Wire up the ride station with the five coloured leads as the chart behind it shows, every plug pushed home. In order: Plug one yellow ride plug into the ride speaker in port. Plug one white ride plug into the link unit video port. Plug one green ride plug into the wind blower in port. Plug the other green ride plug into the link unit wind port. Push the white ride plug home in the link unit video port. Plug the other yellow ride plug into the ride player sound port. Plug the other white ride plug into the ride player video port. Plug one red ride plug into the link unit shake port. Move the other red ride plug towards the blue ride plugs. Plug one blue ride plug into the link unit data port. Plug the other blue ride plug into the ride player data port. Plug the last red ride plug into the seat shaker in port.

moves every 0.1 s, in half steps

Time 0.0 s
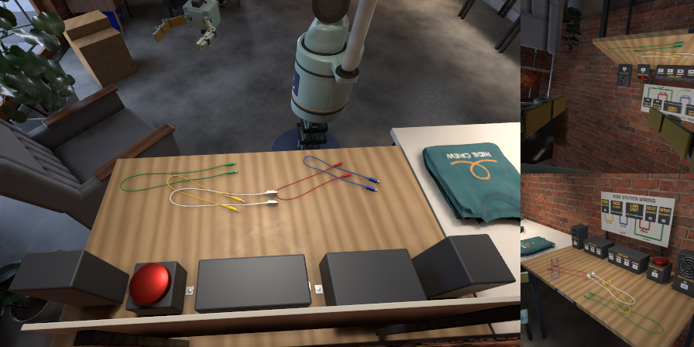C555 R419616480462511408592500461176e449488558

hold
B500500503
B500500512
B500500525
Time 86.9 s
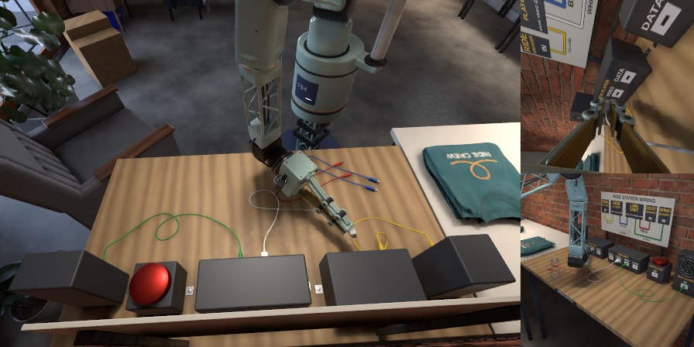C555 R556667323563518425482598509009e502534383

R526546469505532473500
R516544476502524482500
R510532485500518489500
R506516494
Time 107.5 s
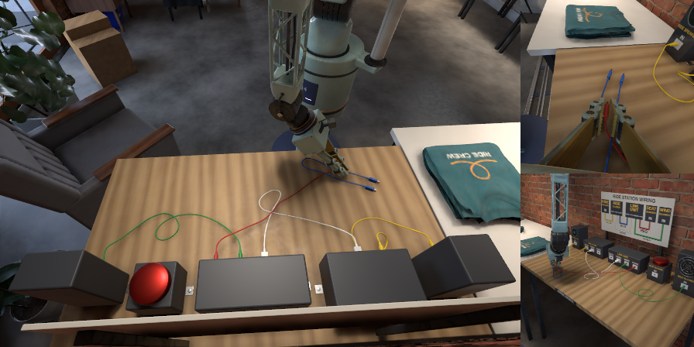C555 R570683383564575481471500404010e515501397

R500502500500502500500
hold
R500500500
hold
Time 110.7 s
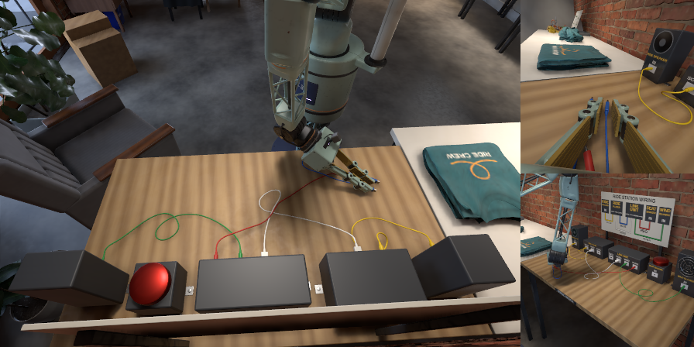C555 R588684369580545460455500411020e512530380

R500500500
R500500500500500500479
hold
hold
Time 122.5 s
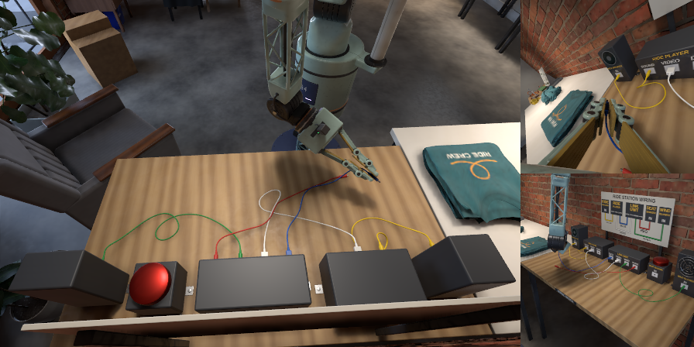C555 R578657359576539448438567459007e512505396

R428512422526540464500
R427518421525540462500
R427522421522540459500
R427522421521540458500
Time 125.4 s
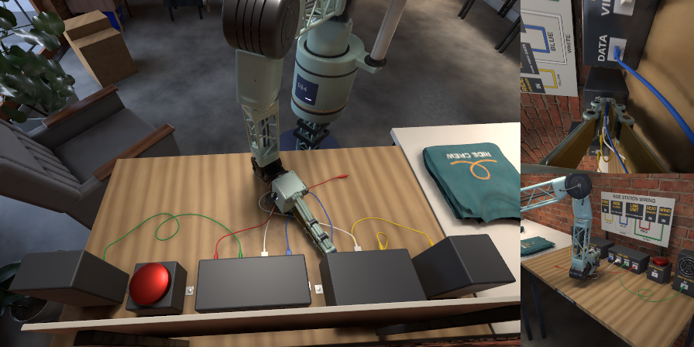C555 R543678311550508414499600509007e498553378

R500500503
hold
hold
R499500501500500500513
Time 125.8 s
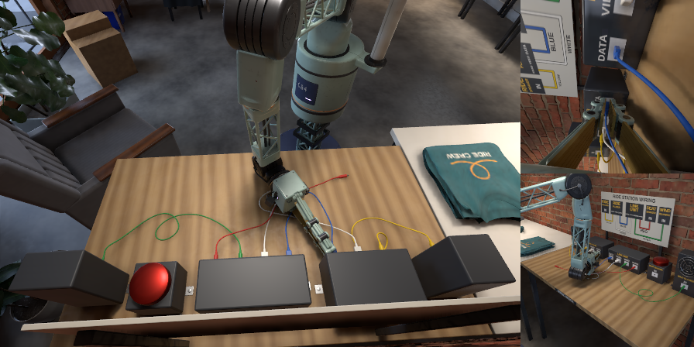C555 R543678311549508413499600509007e499553377

R499500499
hold
hold
hold
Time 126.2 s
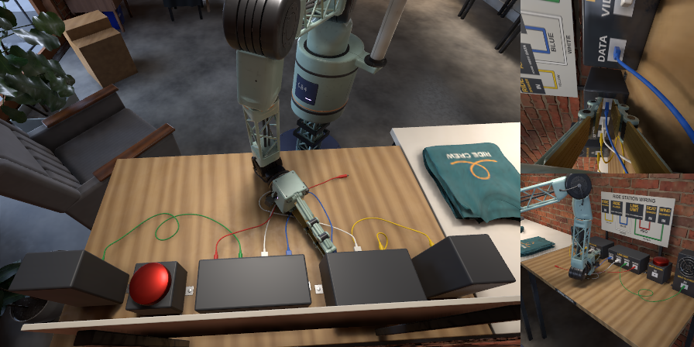C555 R543678310549508413499600509021e498553378

hold
hold
R491498503503500500500
R483494505508500500500
R471480514515498507500
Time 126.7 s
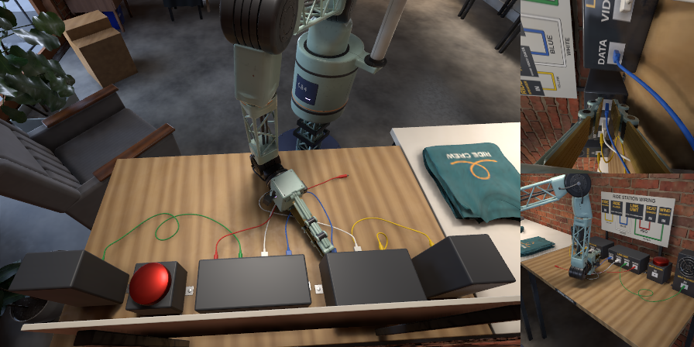C555 R541677311549511414499599512021e497551379

R467466521517494515500
R475456532514484523500
R491460537508472528500
R503468544501460533500
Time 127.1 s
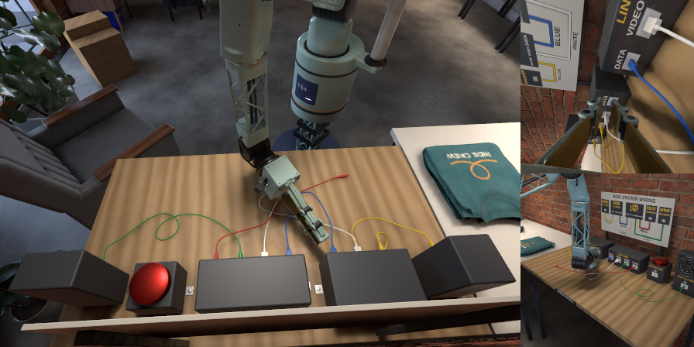C555 R537669318557525422481597517021e493532389

R510480545497450531500
R515488547492446530500
R519492548489444529500
R522496551488444528500
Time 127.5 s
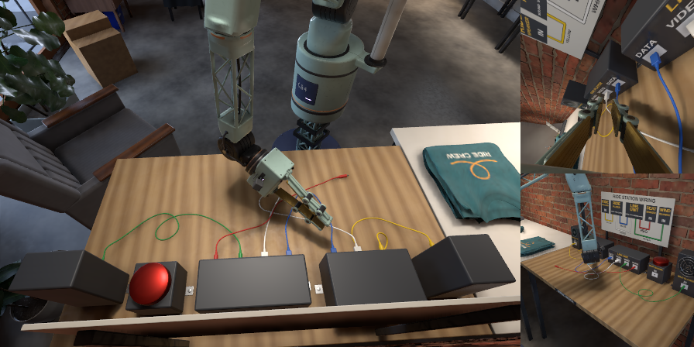C555 R540666328575535444457590499021e490522396

R524498551488444528500
R526502553485446528500
R529502553482446528500
R527502554481446526500
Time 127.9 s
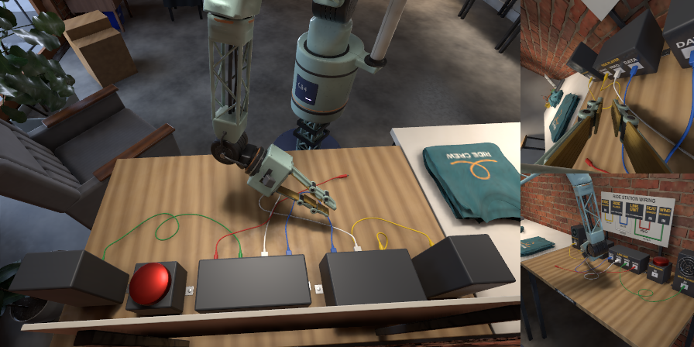C555 R545667339583546469446578470021e494517397

R529500553480446525500
R529502553478446524500
R529502553477446522500
R529502553476448521500
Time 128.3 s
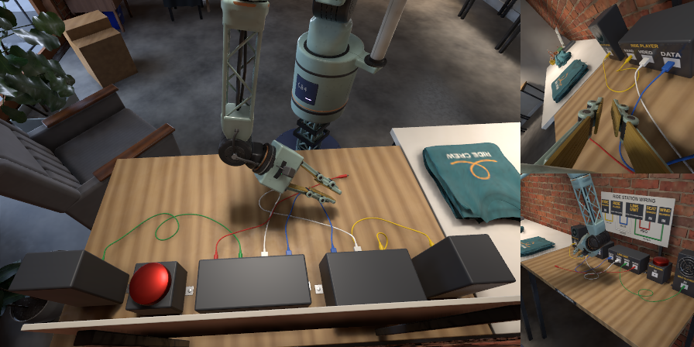C555 R551667350582556491451561438021e501511397

R527502552476450521500
R526500553474450519500
R527500554471450516500
R529502553470452515500
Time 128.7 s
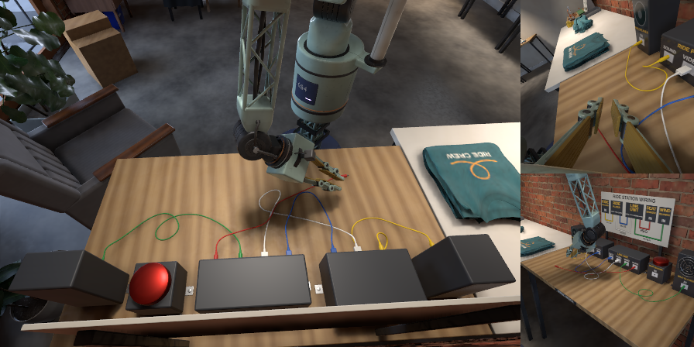C555 R556667361576565504470540413021e510503398

R529504553470452512500
R529510553469452511500
R527518554467452509500
R527522554467456506500
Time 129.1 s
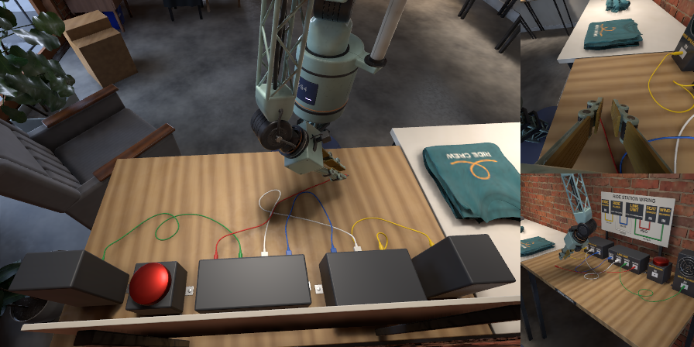C555 R562670373568572511500516401021e518497399

R526524550469458502500
R519520537476468501500
R511514523486480500500
R505506511494490500500
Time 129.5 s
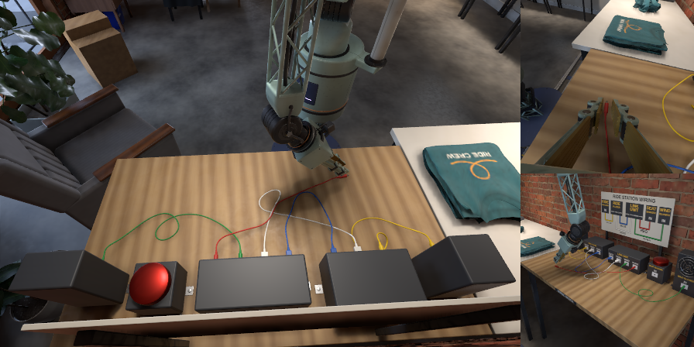C555 R565674380566574513519500402021e521497398

hold
hold
hold
R503510500
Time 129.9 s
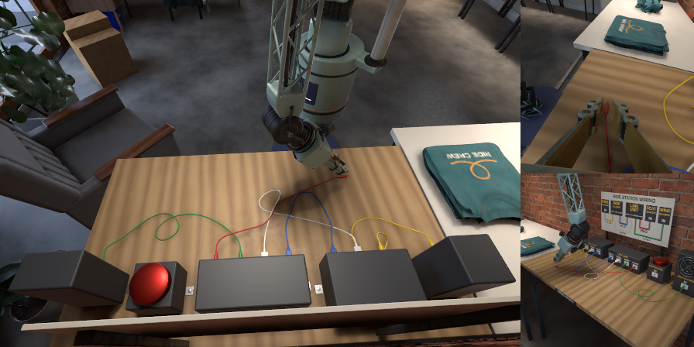C555 R566674380565575513520500402021e522497398

R506522500
R510538499
R510544499
R506536500
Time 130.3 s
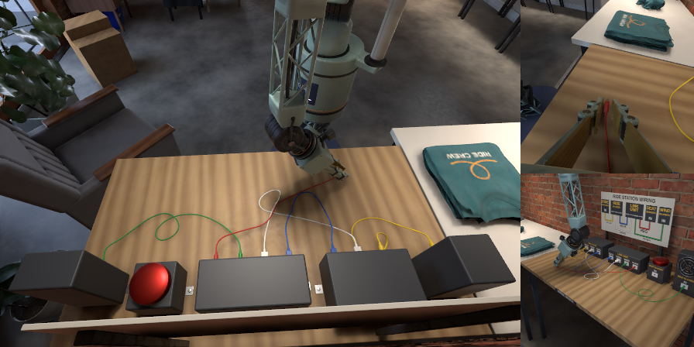C555 R568682379566574514520500402021e521503393

R500522500
R500508500499500501500
hold
hold
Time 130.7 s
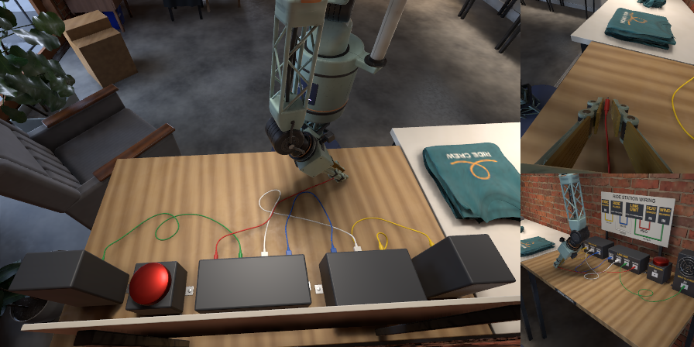C555 R568683380565575514521500402021e521505392

R500500500500500500479
hold
hold
hold
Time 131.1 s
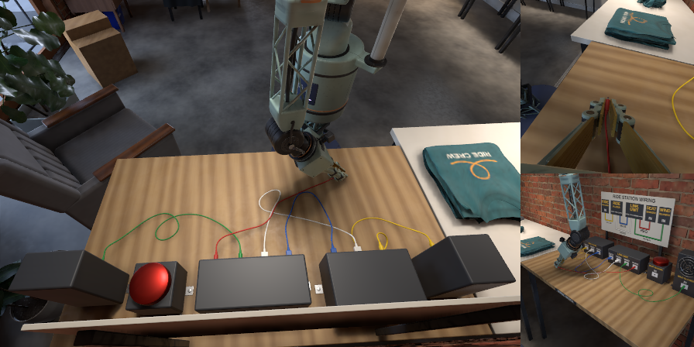C555 R568683380565574514521500402010e521505392

hold
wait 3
R497488500
R496472498500502500500
R494440494500508500500
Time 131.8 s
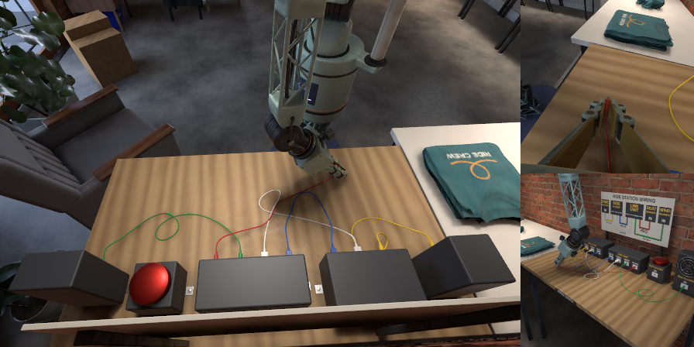C555 R567679379565575513519500402010e521503393

R492414489500516500500
R488390484500524500500
R485382481501530499500
R478380477500534497500
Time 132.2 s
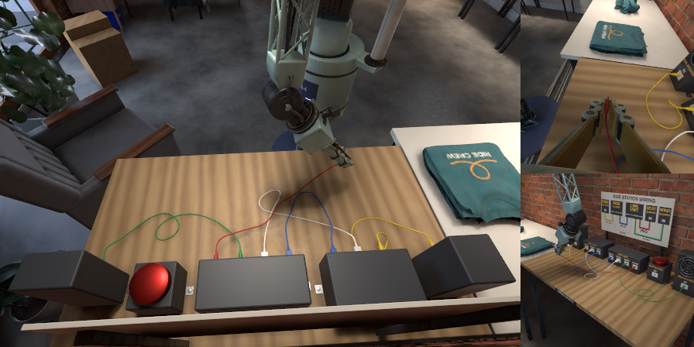C555 R564656376565576500500500400010e524484409

R467388474500536497500
R443412463500536497500
R419438453502536496500
R397462444500536494500
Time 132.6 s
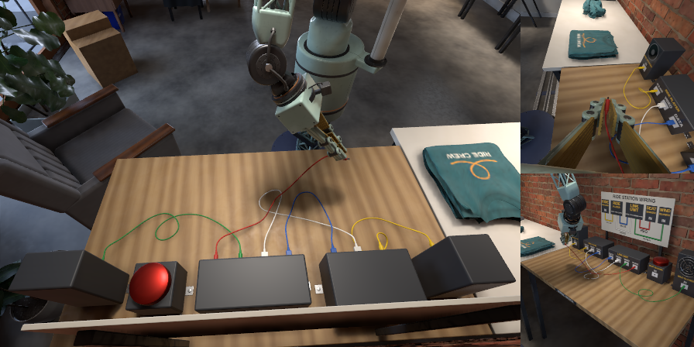C555 R551639368564575483474501403010e522470426

R384478442499536499500
R375498442497536500500
R370512442499538501500
R365524441499538501500
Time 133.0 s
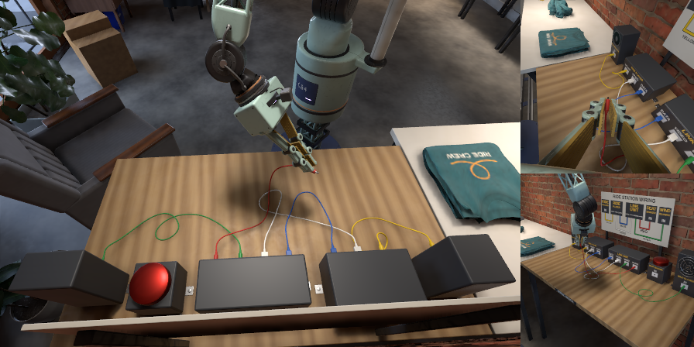C555 R525639356559574468451502413010e510472430

R367530442499538501500
R365534443498540504500
R367534445498540504500
R365532446497540506500
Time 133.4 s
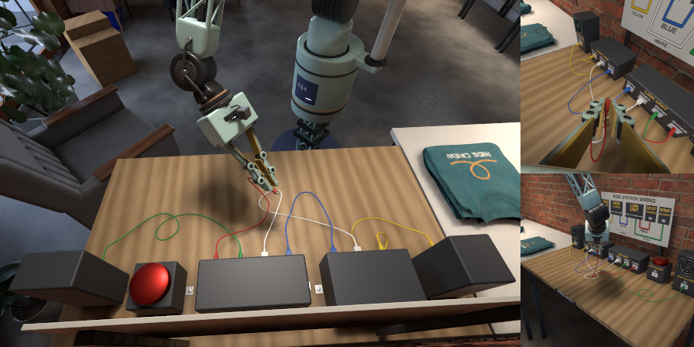C555 R498645344549574455431502428010e496480429

R365534443497540506500
R365534443498540504500
R365534443498540504500
R364534445498542504500
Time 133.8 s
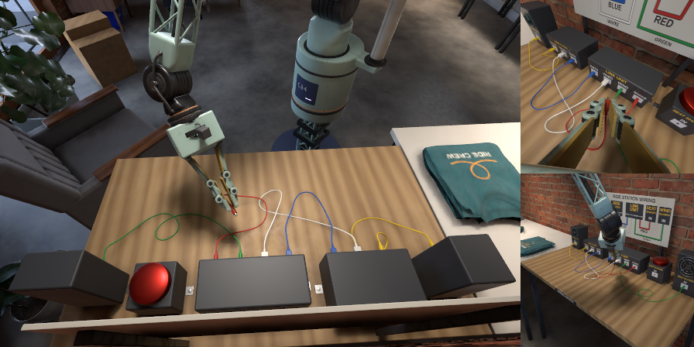C555 R470651332536575444414502448010e486489428

R364532445497542506500
R365532443497540506500
R365534443497540506500
R375538445498540504500
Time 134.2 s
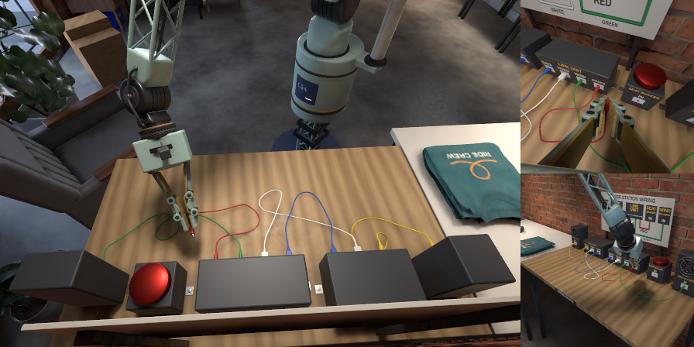C555 R443658321520575437404502472010e477499425

R389544448497538506500
R416554453497532506500
R446562461497526506500
R471552470498520504500
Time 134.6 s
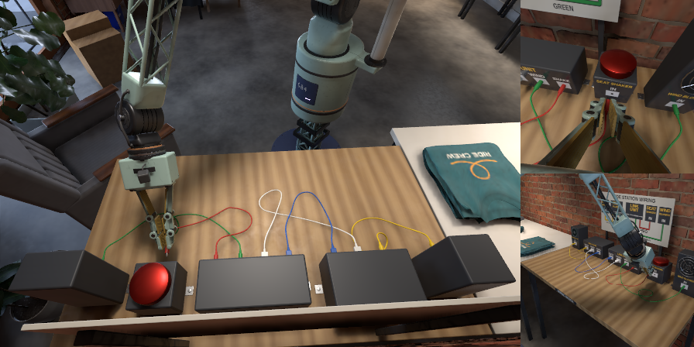C555 R428669312507575434400502491010e472510419

R486536483498512504500
R496520493500506503500
hold
hold
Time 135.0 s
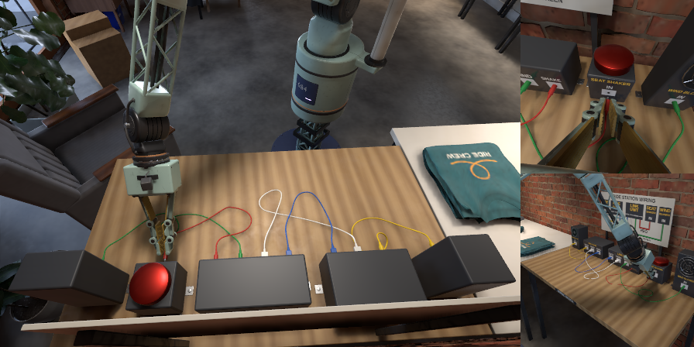C555 R427672310503575433400500495010e472513417

hold
R499502490
R499502479501498501500
R501504469
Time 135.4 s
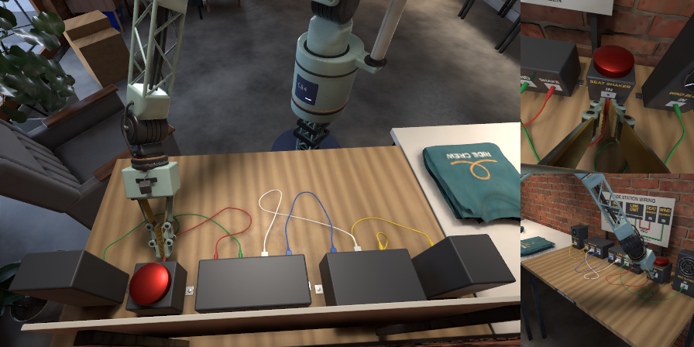C555 R427672307504575434400500494010e472514416

R501500466
R501500469500500500500
R501500469
R501502475
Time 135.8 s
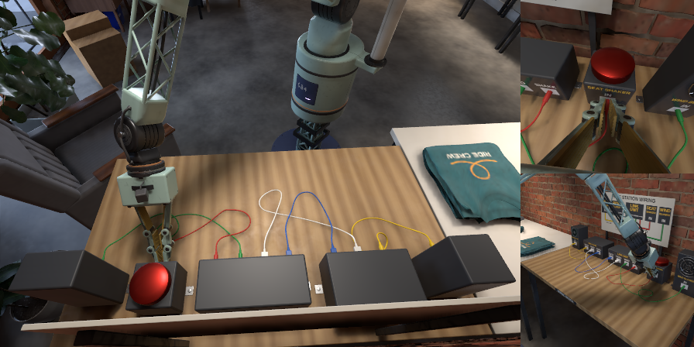C555 R427672304504578437400501494009e473516413

R502500479
hold
hold
R500500492
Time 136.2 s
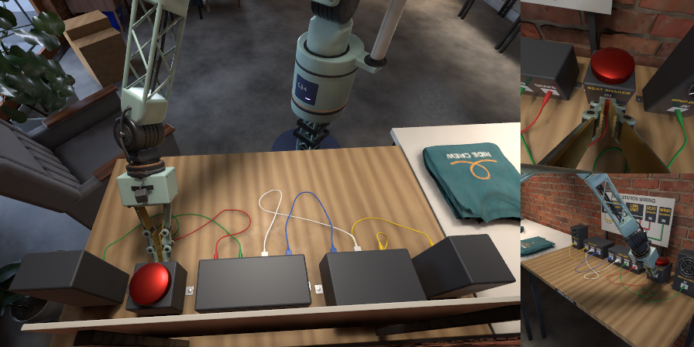C555 R427672304504578437400500494009e474516413

R500502503
R501502504
R503502503
hold
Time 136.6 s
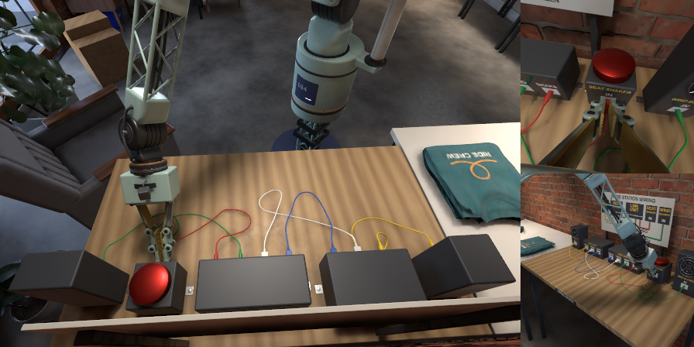C555 R427672305504576435400500494000e473515414

hold
R498506507
R500502511
hold
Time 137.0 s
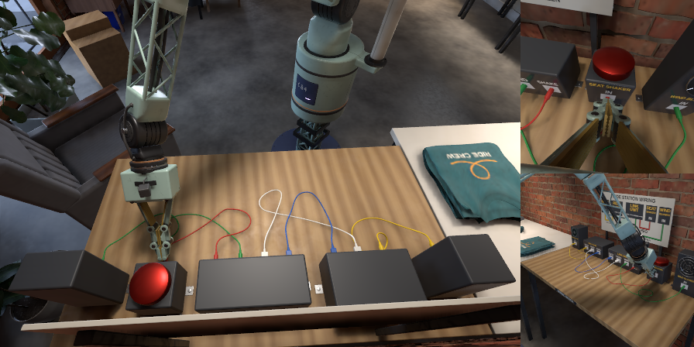C555 R427673306504575434400500494000e472515414

hold
R500498500500500500524
R500490500
R501480499
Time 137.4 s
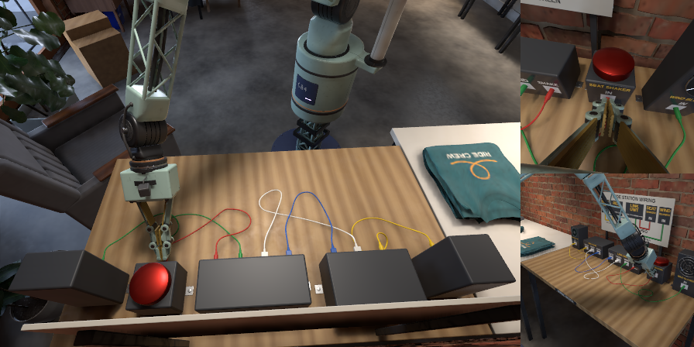C555 R427671306504575434400500494008e473515415

R500472497499502499500
R502472496
R500482497
hold
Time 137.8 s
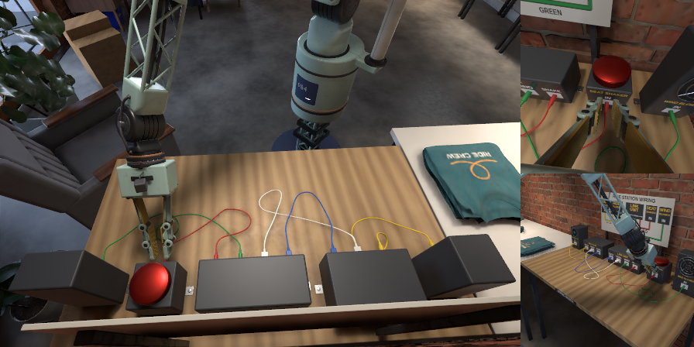C555 R427667306504575434400500495024e474511416

hold
R500500500499500501500
R500500500
hold
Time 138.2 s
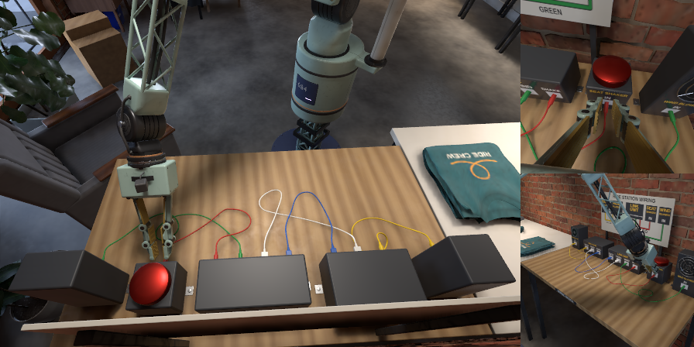C555 R427667305503575433400500495024e474511416

hold
R500506500497500500500
R501512499494500500500
R500524497490500498500
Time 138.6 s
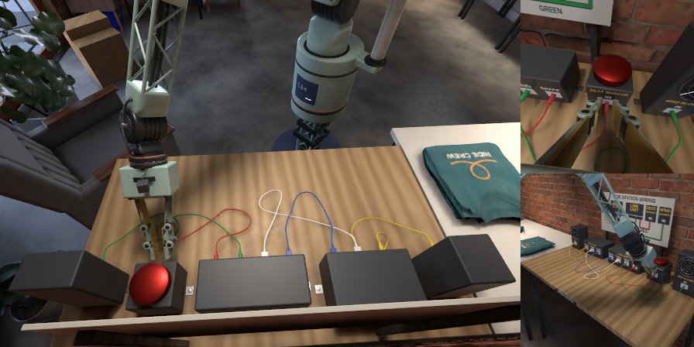C555 R427669305503573432400500495024e473512416

R500528497486500500500
R497526497486500500500
R499516499489500500500
R499508499
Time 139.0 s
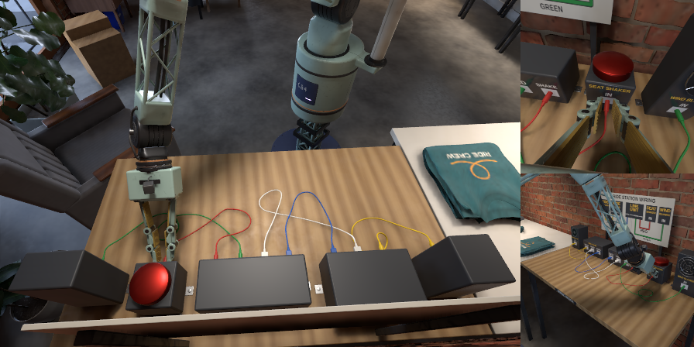C555 R427673305504567426400500495024e470518415

hold
hold
R500500500500500500476
hold
hold
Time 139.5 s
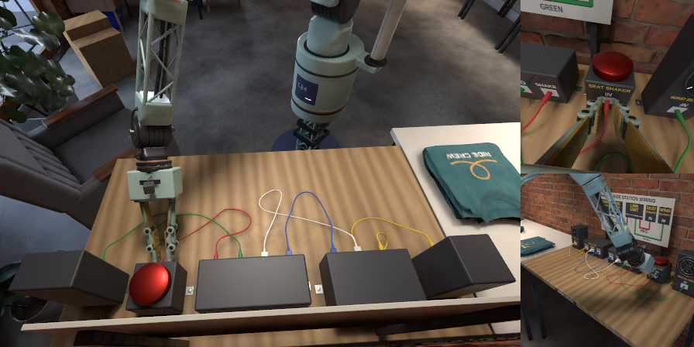C555 R427673305504567426400500495020e469519415

hold
hold
hold
hold
hold
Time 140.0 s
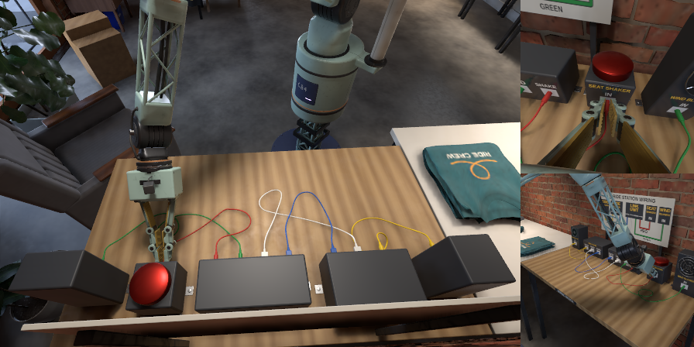C555 R427673305504567426400500495010e469519415

R502498493506502500500
R502496484511502500500
R503494477514502500500
R499494473508504500500
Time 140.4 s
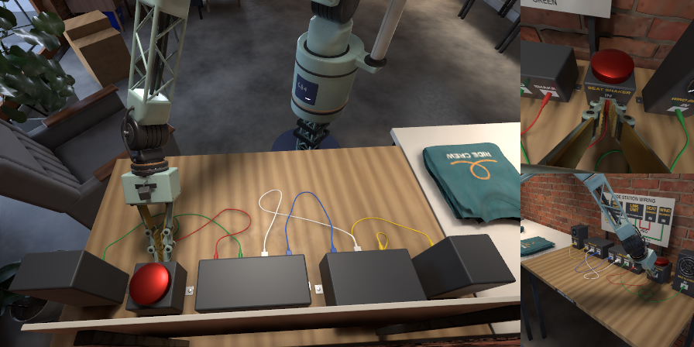C555 R427673304503576434400501496010e473516413

R501496475
hold
R499500479490500501500
hold
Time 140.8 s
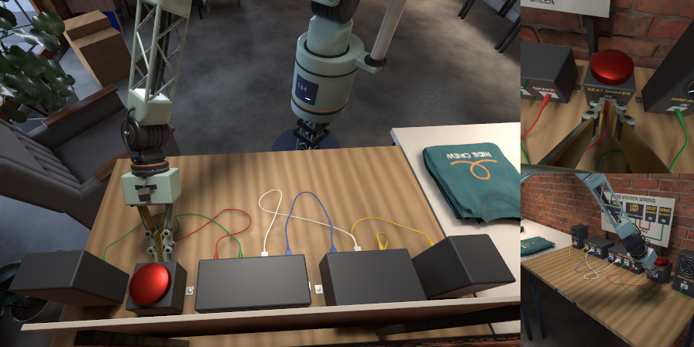C555 R427672303502576435400501497010e474516413

hold
R499498493
R497498503
R498498504
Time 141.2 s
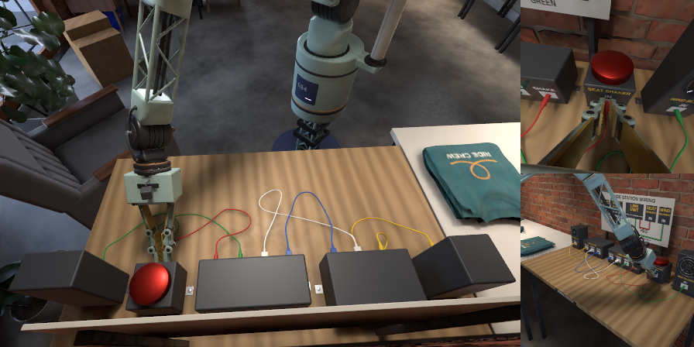C555 R427672303502573432400500497010e473516413

R500500503
hold
R500500503
hold
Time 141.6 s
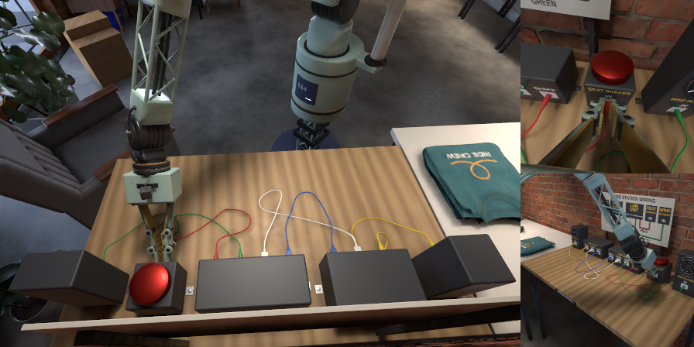C555 R427672303503574433400500497010e473516413

R499500501503500500513
R500500500
R499500499
hold
